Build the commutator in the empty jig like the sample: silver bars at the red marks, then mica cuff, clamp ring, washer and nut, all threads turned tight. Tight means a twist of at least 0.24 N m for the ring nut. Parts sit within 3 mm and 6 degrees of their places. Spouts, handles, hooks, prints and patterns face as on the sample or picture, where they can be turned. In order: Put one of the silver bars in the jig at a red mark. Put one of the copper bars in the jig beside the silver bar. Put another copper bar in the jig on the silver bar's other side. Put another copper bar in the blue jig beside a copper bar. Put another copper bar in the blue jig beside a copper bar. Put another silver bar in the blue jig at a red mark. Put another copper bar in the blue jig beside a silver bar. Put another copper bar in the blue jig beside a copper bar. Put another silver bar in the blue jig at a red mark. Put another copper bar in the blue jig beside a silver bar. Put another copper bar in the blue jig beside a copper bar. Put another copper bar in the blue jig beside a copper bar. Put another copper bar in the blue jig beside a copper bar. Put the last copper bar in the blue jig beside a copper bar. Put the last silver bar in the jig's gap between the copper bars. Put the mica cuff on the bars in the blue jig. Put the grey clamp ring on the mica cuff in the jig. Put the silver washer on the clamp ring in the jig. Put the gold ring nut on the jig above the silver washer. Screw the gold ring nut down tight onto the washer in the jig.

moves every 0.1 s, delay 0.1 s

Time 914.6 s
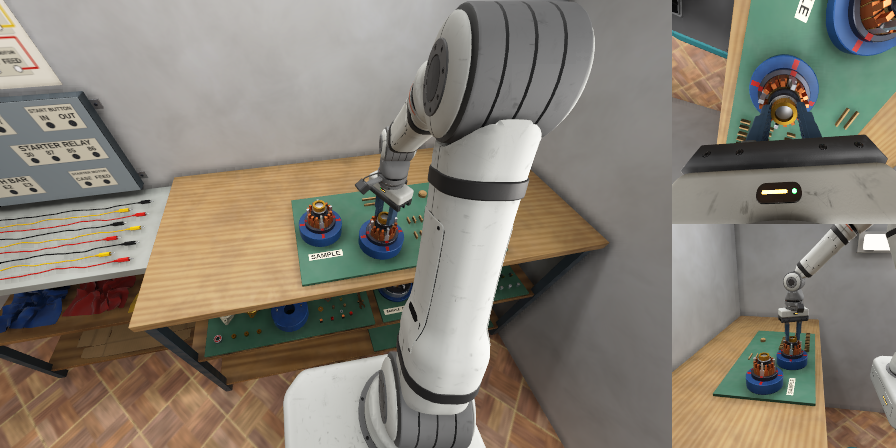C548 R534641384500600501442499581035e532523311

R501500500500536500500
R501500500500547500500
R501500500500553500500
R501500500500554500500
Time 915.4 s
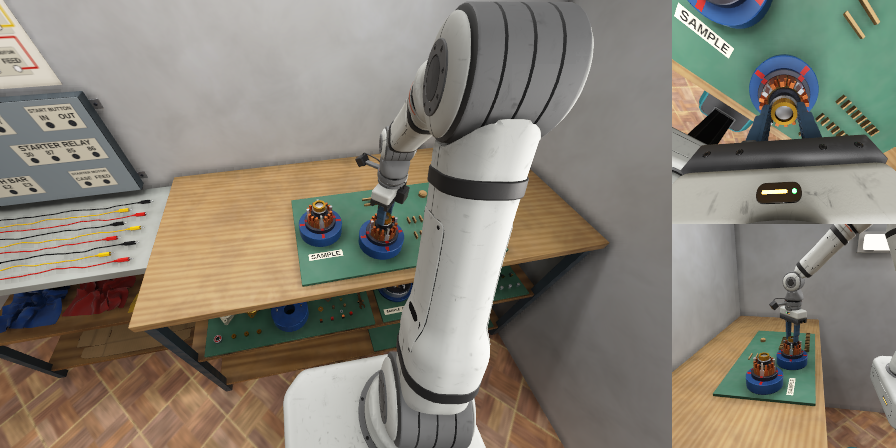C548 R534641384500600501563499577035e532523311

R500500498500555500500
R500500498500555500500
R500500498500555500500
R500500498500555501500
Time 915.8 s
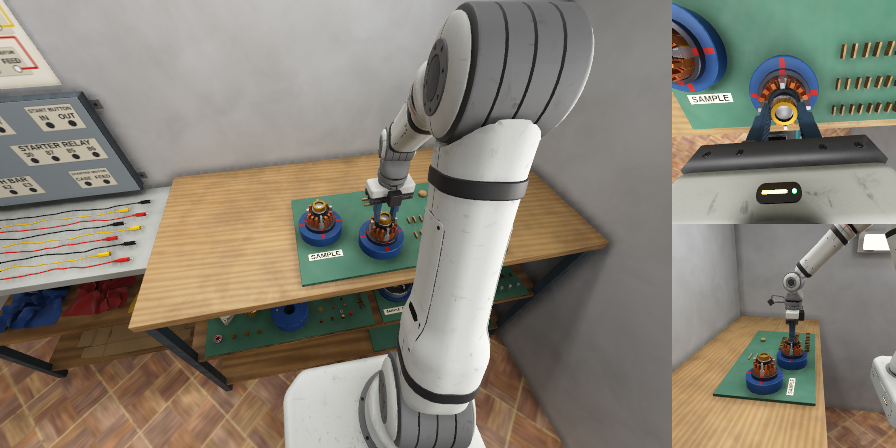C548 R535641384500600501599499512035e532523311

R499500498500555501500
R499500498500555501500
R499500498500555501500
R498500498500555501500
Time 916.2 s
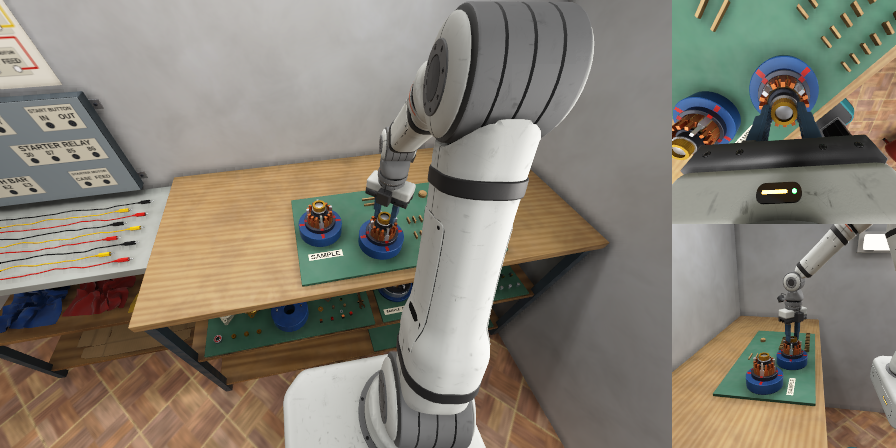C548 R535641384501600501579500439035e532523311

R498500498500555501500
R498500499500554501500
R498500499500547501500
R498500499501538501500
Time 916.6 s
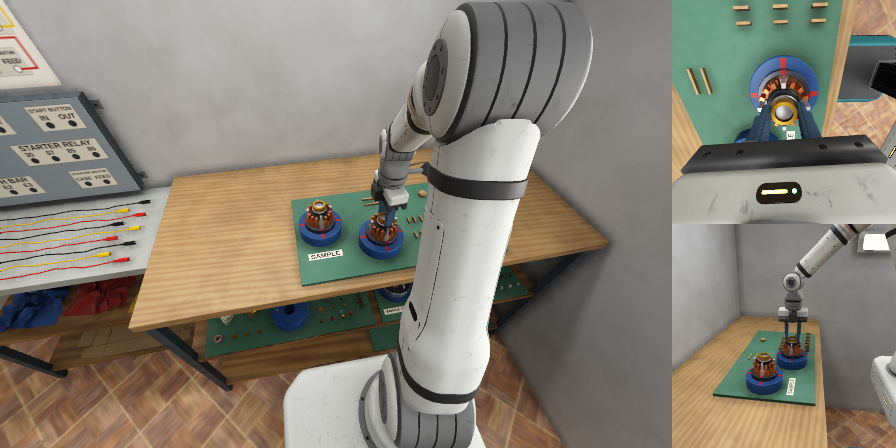C548 R535641384501600501524501403035e532523312

R498500499501527501500
R498500500501519501500
R498500500500515501500
R498500500500515501500
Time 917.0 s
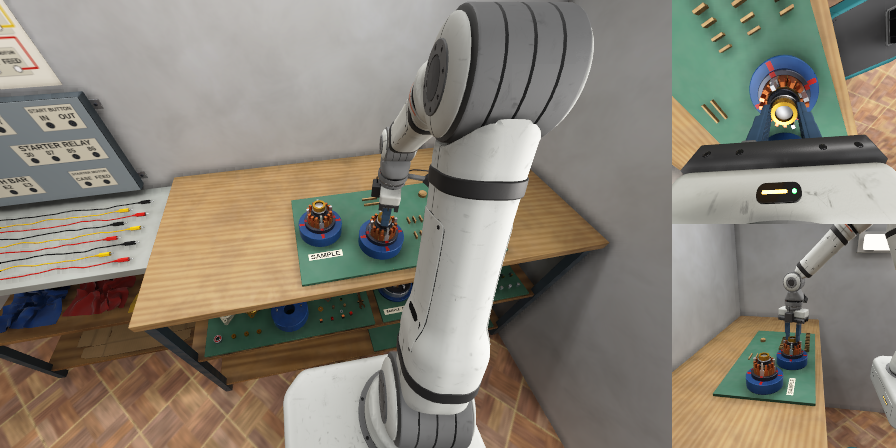C548 R535642384501600501480501402035e532523312

R498500500500514501500
R498500500500514501500
R498500500500514500500
R498500500500514500500
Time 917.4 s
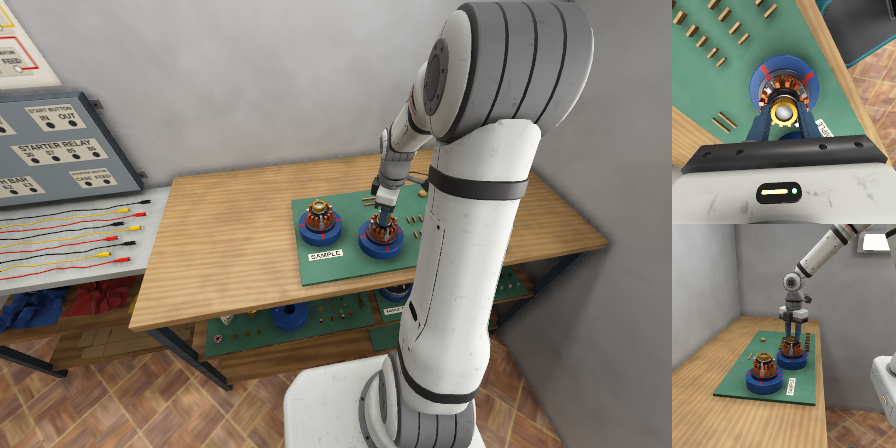C548 R535642384500600501463501407035e532523312

R498500500501514501500
R498500500501515501500
R498500500500515500500
R498500500500514500500
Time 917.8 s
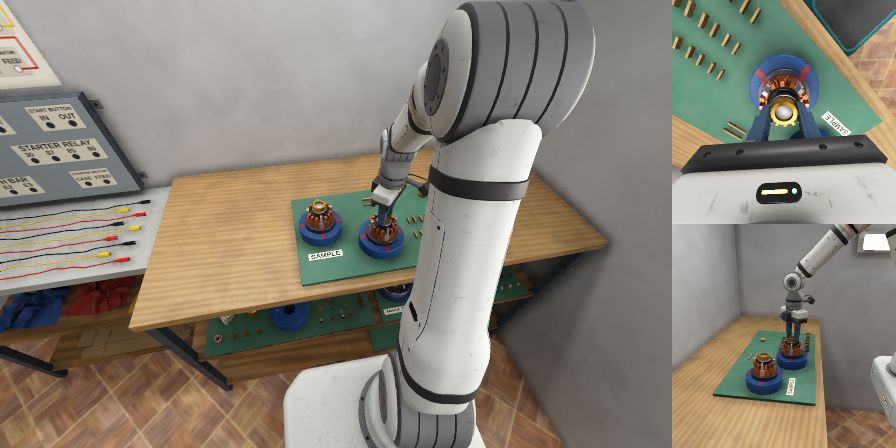C548 R535642384500600501443501418035e532523311

R499500500500510500500
hold
hold
R500500499500504500500
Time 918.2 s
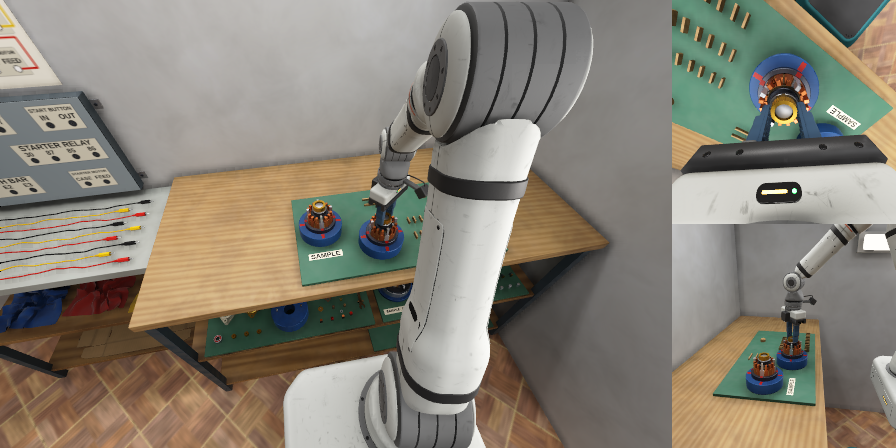C548 R535642384501600501434501425034e532523312

R500500499500509500500
R500500499500511501500
R499500499500511501500
R499500499500508500500
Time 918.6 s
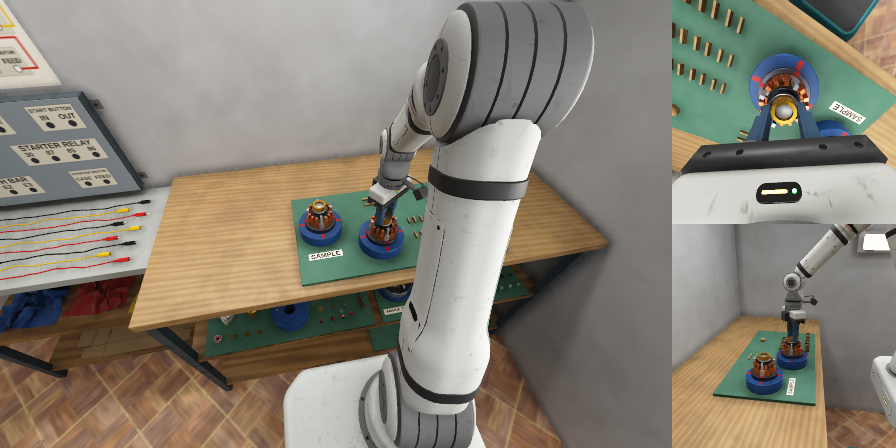C548 R535642384500600501428501431034e532523312

hold
hold
hold
R500500499500504500500
R500500499500508500500
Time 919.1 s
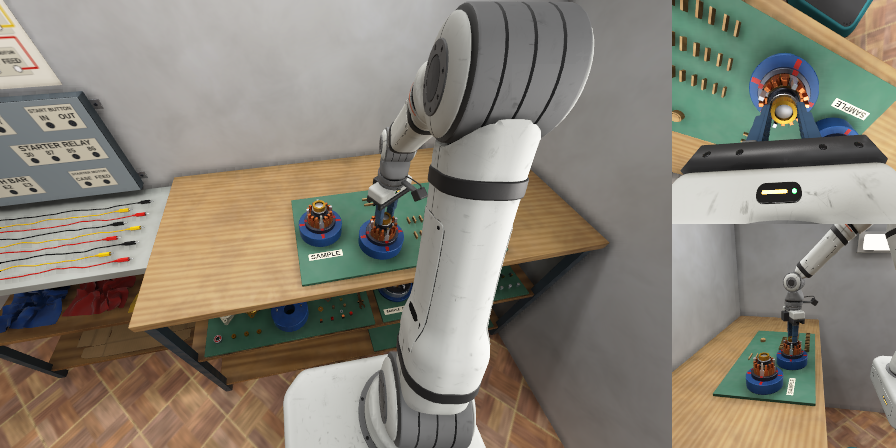C548 R534642384500600501423501436034e532523311

R500500499500510500500
R499500499500510500500
R499500499500507500500
hold
